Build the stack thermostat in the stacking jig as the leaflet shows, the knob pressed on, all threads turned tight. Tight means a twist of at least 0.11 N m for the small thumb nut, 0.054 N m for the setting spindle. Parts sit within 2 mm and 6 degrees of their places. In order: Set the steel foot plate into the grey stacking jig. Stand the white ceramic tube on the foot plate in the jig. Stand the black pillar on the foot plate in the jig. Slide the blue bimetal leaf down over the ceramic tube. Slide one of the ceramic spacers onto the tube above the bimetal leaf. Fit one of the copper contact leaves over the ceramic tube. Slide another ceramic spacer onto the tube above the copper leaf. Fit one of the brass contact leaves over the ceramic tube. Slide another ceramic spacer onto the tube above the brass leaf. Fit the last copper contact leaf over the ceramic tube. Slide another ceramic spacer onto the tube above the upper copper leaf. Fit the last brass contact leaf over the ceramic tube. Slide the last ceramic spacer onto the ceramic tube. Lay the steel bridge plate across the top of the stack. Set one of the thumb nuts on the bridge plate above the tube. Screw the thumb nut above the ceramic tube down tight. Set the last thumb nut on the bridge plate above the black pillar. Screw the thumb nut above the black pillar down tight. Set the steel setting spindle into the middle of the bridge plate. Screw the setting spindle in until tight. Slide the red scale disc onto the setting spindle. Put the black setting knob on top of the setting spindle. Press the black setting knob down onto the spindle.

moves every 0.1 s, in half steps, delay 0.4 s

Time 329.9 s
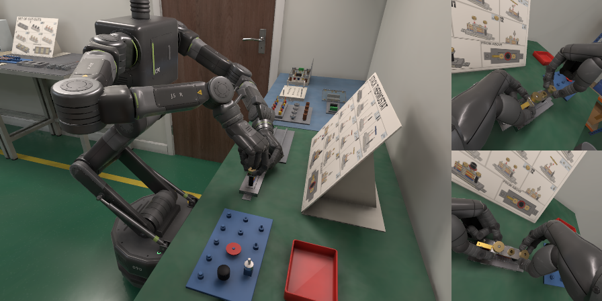C530 R517606407500600501575501434012t515532624i524558625m506560625r490540561l479540555e430555387 L522614421446547430421500561005t515468624i516439625m507456565r490458557l479459552e510582545

R498492503500450500500t500499500i500502500m500502500
R497492500500408500500t500498500i500502500m500502500
R497492500500386500500t500497500i500503500m500502500
R498494503500382500500i500504500m500503500e407476475
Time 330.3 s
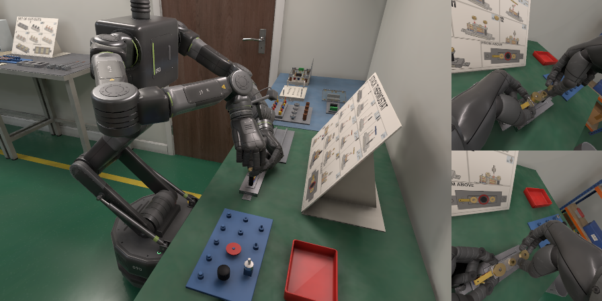C530 R517605407501600500528500404014t514531624i524559626m506560625r490540560l479540555e441557391 L522614421446547430421500561005t515468624i516439625m507456565r490458557l479459552e510582545

R499496504500384500500t501499500i500505500r500500502l500500502
R500498503500390500500i500503500m500502500l500499503
R502500501501398498500r500500502e465486494
R500500500501408498500r500500502l500500502
